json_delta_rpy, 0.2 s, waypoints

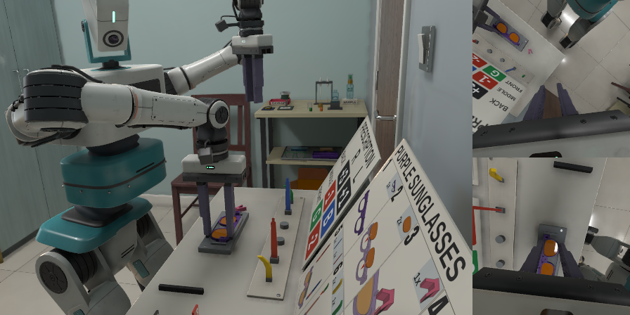R 417 -132 33, 0 0 -100, -99 -17 0, 41. L 388 191 271, 0 0 -100, -82 57 0, 29. Base. Camera 784 -831 438, -39 87 -29, 92 39 -6

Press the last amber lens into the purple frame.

{"right": {"position": {"x": -0.2, "y": 0.1, "z": 1.1}, "rotation": {"roll": 0.0, "pitch": 0.2, "yaw": 0.4}, "grip": 0.01}, "left": {"position": {"x": 0.0, "y": 0.8, "z": 0.6}}, "base": {"forward": -0.5, "left": -0.1, "turn_left": 0.0}}
